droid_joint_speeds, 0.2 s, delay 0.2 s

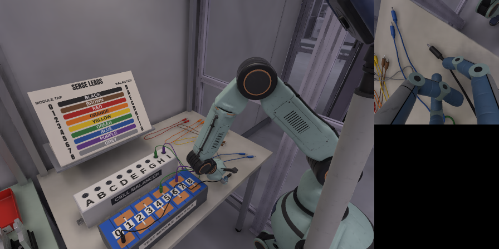R joints -36 37 120 -45 58 -12, 307 76 50, -2 -69 -73, 3 73 -69, 28, tips 0 28 102, 17 9 146, -17 9 147. Torso joints 279. Base. Camera -48 664 742, 60 -59 -54, -68 -73 3

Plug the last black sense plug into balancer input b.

[0.16, 0.12, 0.09, -0.24, -0.18, 0.16, 0.80, 0.000, 0.000, 0.000, 0.000, 0.000, 0.000, 0.000, 0.000, 0.000, 0.000, 0.000, 0.000, 0.00]
